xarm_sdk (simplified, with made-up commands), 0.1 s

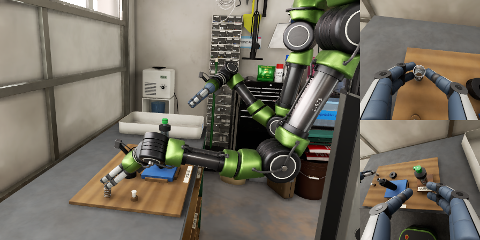R 508 -231 1053, 70 21 -68, 11 -98 -19, 27, tips 0 -23 145, 12 21 146, -12 21 146. L 722 221 874, 75 0 -66, 0 -100 0, 18, tips 0 17 144, 12 -17 146, -12 -18 146. Base. Camera 381 1000 1295, 14 -96 -25, -99 -15 3
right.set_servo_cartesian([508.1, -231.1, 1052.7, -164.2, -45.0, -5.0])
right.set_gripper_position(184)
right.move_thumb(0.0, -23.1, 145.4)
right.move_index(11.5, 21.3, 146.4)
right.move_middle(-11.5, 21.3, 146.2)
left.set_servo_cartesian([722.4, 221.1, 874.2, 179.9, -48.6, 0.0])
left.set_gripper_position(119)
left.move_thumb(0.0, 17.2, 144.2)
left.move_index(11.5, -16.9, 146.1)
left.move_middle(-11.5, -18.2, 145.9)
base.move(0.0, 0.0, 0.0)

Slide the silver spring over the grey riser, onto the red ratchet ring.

right.set_gripper_position(187)
right.move_thumb(0.0, -23.1, 145.5)
right.move_index(11.5, 21.1, 146.0)
right.move_middle(-11.5, 21.7, 146.1)
left.set_servo_cartesian([722.8, 221.0, 892.4, 179.9, -48.6, 0.1])
left.set_gripper_position(20)
left.move_thumb(0.0, 14.2, 143.2)
left.move_index(11.5, -13.9, 145.1)
left.move_middle(-11.5, -15.2, 144.9)
base.move(0.0, -0.1, 0.0)
